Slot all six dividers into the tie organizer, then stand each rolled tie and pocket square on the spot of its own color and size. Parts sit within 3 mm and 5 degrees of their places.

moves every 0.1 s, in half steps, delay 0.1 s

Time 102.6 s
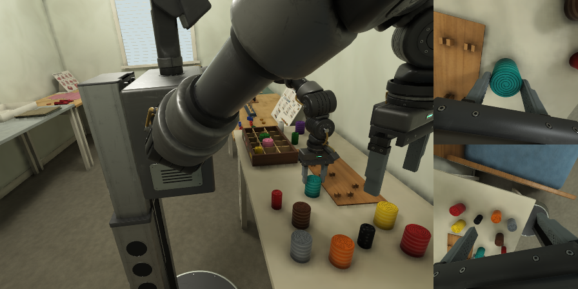C524 R566559335500600500415500448110e523484291 L577628440500600500400500496053e557530490

hold
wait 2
L499476502e496474501
L499450511e492458515
L496430538e485446542
L493430569e477446571
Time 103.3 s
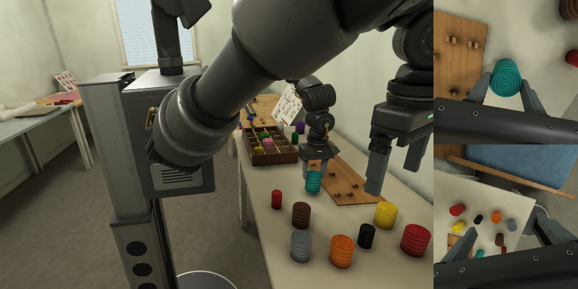C524 R566559335500600500415500448110e523484291 L576620443500600500400500496053e555523494

L492444594e471454587
L492466609500500500500e466470597
L492482617e462482598
L492490617
L489496615
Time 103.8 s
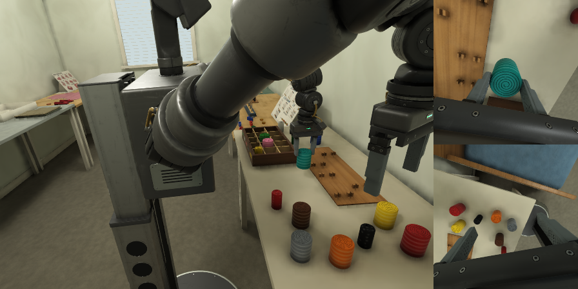C524 R566559335500600500415500448110e523484291 L574611470500600500400500496053e546515518

L489498615
L490500617
L491500619e445498578
L491500615e443494570
L491498615
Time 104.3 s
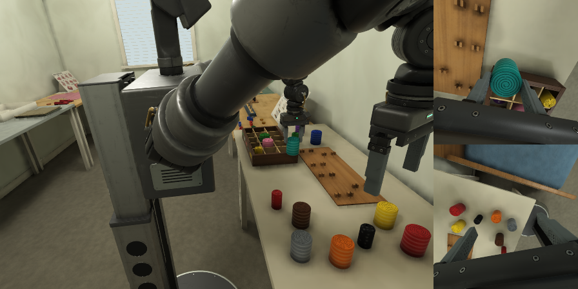C524 R566558335500600500415500448110e523484291 L572611500500600499400500496053e532515540

L489500615
L490500617
L492500617
L490500617e450504542
L491498615e453512539
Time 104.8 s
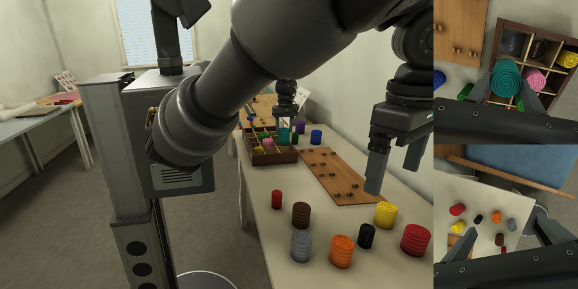C524 R566559335500600500415500448110e523484291 L569611531500600499400500496053e518518554

L491498613e458522535
L489500615
L490500611
L493500591
L496500566
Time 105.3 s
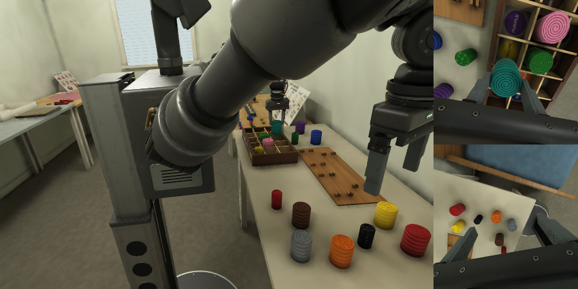C524 R566558335500600500415500448110e522484291 L567611559500600499400500496053e509522561

L497498534
L499498511
hold
hold
hold
hold
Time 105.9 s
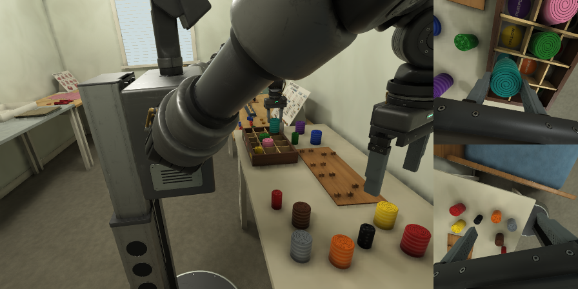C524 R566559335500600500415500448110e522484291 L566611563500600500400500496053e508522561

L502516499
L502532499
L500546500
L500552500
L500548500e507534502
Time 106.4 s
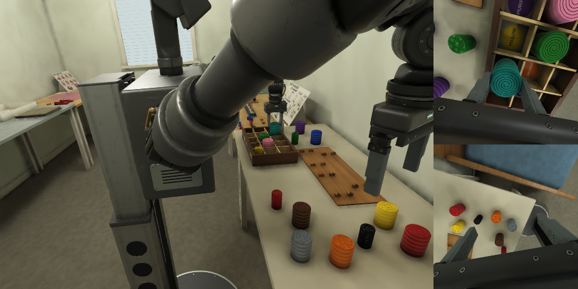C524 R566559335500600500415500448110e522484291 L567620563500600500400500496053e510527561

L500538500e505534503
L500522500e499526504
L500510500500500500510e501518502
L499502498500500500509e502506499
hold
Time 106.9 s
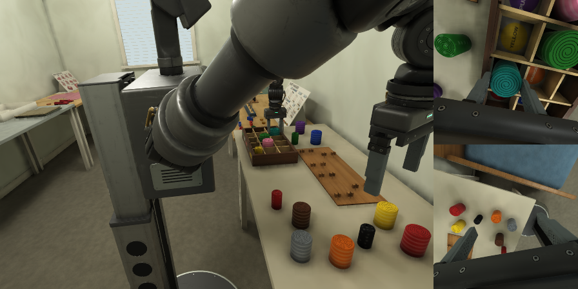C524 R566559335500600500415500448110e523484291 L567625563500600500400500496061e510532562

L500500500
hold
L500500500
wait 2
L500476500
L499454496
L496436480
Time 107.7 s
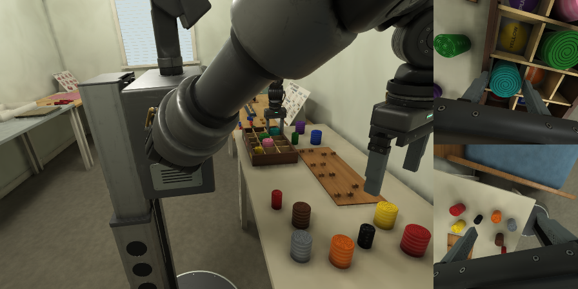C524 R566559335500600500415500448110e523484291 L567622563500600500400500496062e509530562

L490438459
L486458429
L481484406500500500490
L478498394e509490493
L477502392e520478484
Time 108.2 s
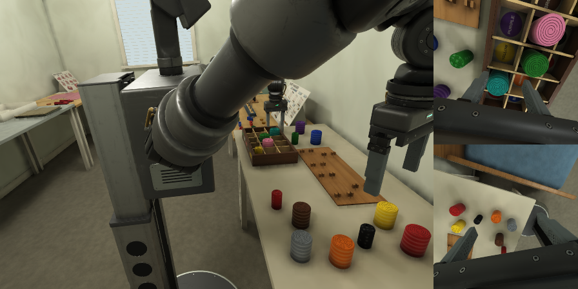C524 R566559335500600500415500448110e523484291 L564612547501600500400501496061e508526562

L478500388e529474477
L478500388
L479500390
L479502390
L479502390
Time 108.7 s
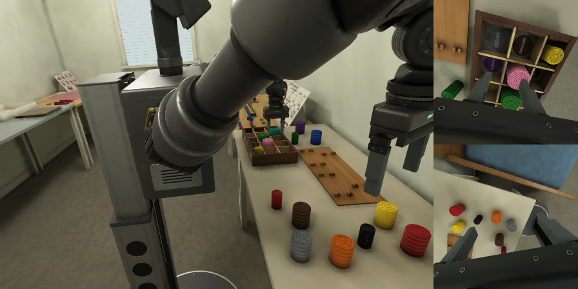C524 R566559335500600500415500448110e523484291 L558612519501600501400501496052e517522555

L479500390e558488450
L477500390e562486441
L477500390e564486432
L479500392
L479500392
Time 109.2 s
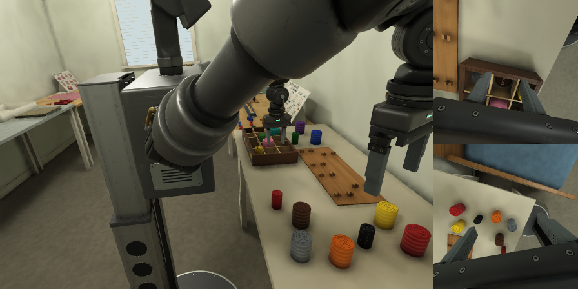C524 R566559335500600500415500448110e523484291 L553612490501600501400501496052e533519539

L479500392
L477500392
L479500390
L479500390e548492393
L479500390
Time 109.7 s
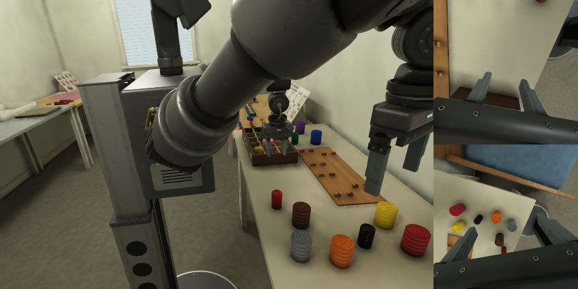C524 R566559335500600500415500448110e523484291 L547612462500600500400500496052e548518514

L477498392
L477500392
L477502392
L479508398
L482518409e507512402
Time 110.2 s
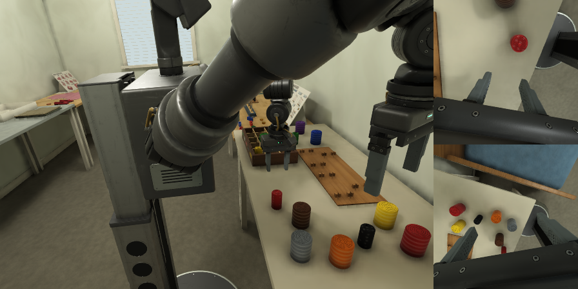C524 R566559335500600500415500448110e523484291 L542613434500600500400500496052e555519485

L489532441
L495540476
L499530498
L501512502
hold
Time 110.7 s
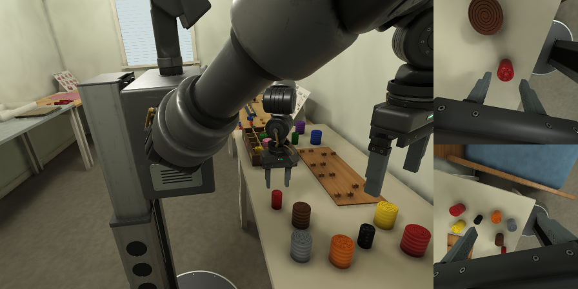C524 R566559335500600500415500448110e523484291 L540620424500600500400500496052e556524475

hold
hold
L500516500
L499532502
L499538502
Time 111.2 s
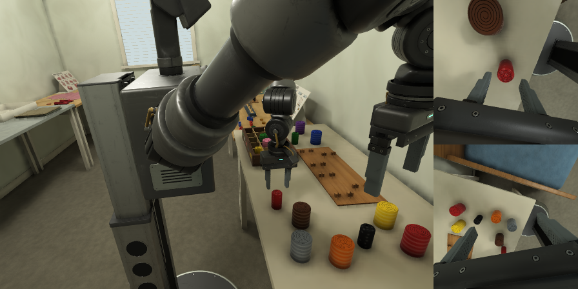C524 R566559335500600500415500448110e523484291 L540622423500600500400500496052e557527475

L500534500
L500524500
L498514501
hold
hold
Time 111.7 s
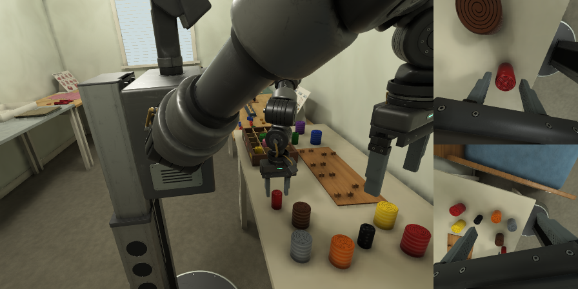C524 R566559335500600500415500448110e523484291 L540628424500600500400500496052e557531475

L500500500500500500479
hold
hold
hold
hold
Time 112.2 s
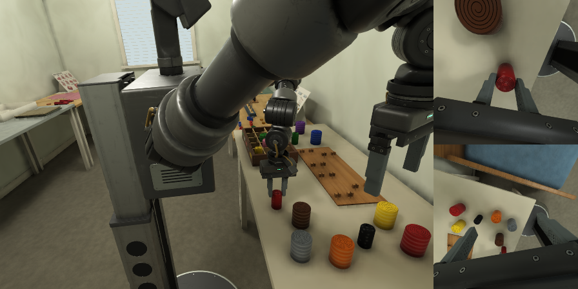C524 R566559335500600500415500448110e523484291 L540628424500600500400500496035e557531474

hold
L501474502
L500448506
L499422525500498500500
L497412549501494502500e484420559
L497424576501488502500
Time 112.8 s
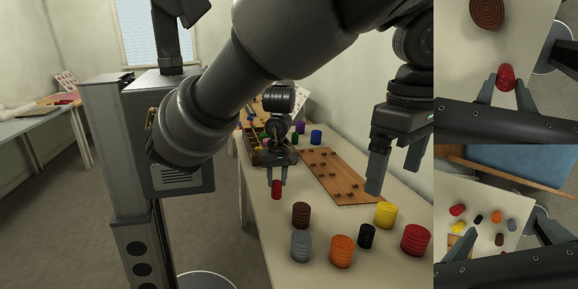C524 R566559335500600500415500448110e523484291 L540614428500600500400500494035e555519481

L497444597501482502500
L497466611500478500500
L496482618500476500500
L496492618501476502500
L496496618501478502500e452498622
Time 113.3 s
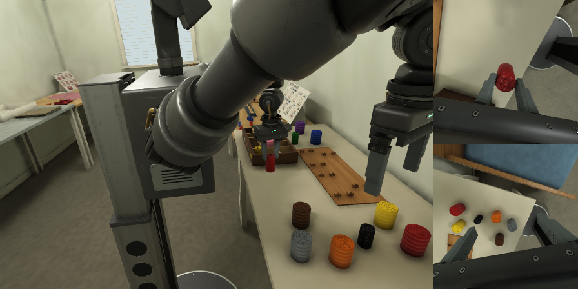C524 R566559335500600500415500448110e522484291 L539606456500600499403500475035e548513512

L496500616502478499500e444494618
L494500618502478499500e431486609
L494500616502478499500e423490608
L496500618500478500500e413504608
L496500618500476500500
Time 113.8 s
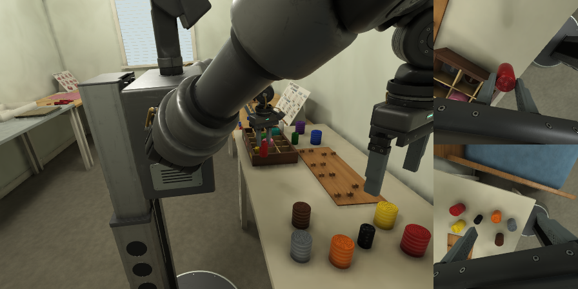C524 R566559335500600500415500448110e523484291 L537606486500600500410500457035e529512542

L497500620500476500500
L496500618502478499500
L496500618502478499500
L496498618502478501500e401526562
L496500618502478501500e405526552
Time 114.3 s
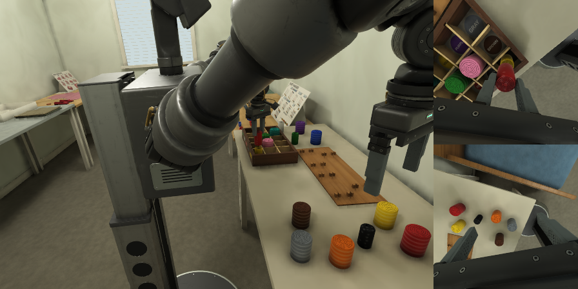C524 R566559335500600500415500448110e523484291 L536606517500600499421499439035e502519564

L496500616502478499500e414528539
L497500613502478499500
L498498594502482499500
L499498569502488499500
L502498535
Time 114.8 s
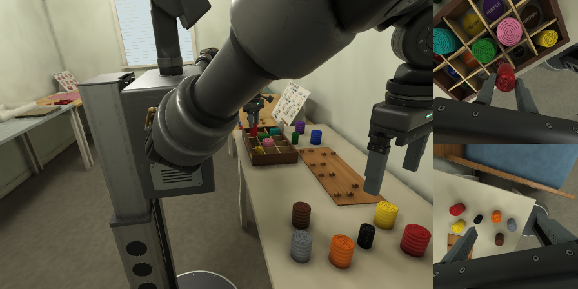C524 R566558335500600500415500448110e523484291 L535606542500600499432499427035e484527571

L501498512
hold
hold
hold
L502522499
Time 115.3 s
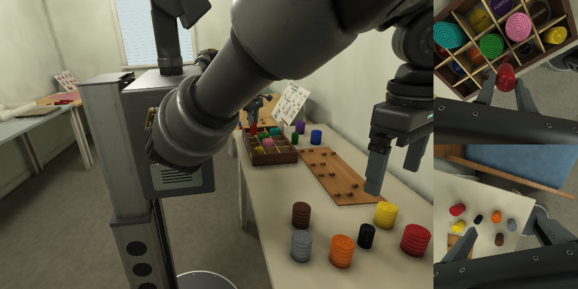C524 R566559335500600500415500448110e523484291 L535606544500600500432500427035e483527572

L502546499
L502568499
L500576500500498500500e516516498
L500568500e516514498
L500550500
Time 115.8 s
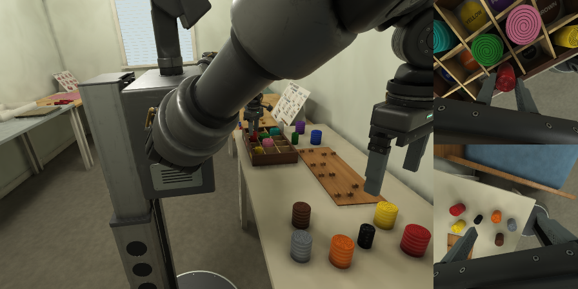C524 R566559335500600500415500448110e523484291 L535622544499600500433499426035e487531571

L500528500
L498512501500500500510
L500504500500500500509
hold
hold
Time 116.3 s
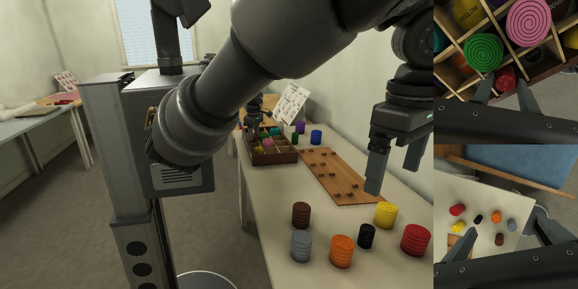C524 R566559335500600500415500448110e523484291 L535626544500600500433500426044e488532571

hold
hold
L499476498
L499452496
L501434483501502498500
L504434462500506500500
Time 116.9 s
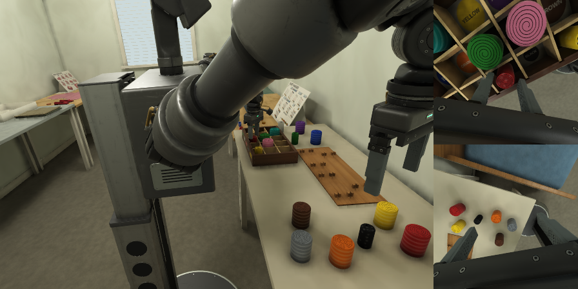C524 R566559335500600500415500448110e523484291 L535619543500600500433500426044e486530571

L509456431500510500500
L514484404501512502526e573464471
L516498389501514502500e592462459
L515500385500514500500e596466452
L513500386498514501500e598476443
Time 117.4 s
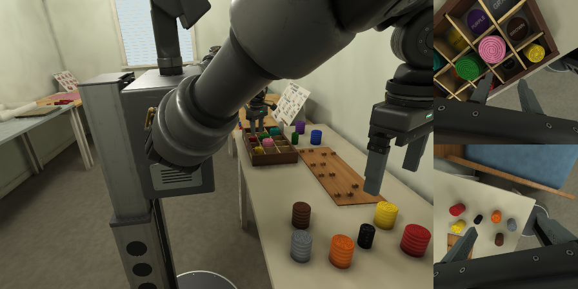C524 R566559335500600500415500448110e523484291 L538612522500600501426500433061e504521563

L514500388498514501500e600478434
L514500390498514501500e597478424
L516500387498516501500
L516500387498516501500
L514500388500514500500
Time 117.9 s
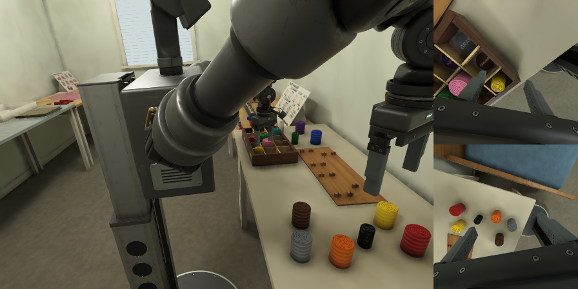C524 R566559335500600500415500448110e523484291 L542612493500600500418500443070e529516543

L512500388499514498500
L514500388498514499500e567490393
L514500390498514501500
L514500390500514500500
L514500390500514500500
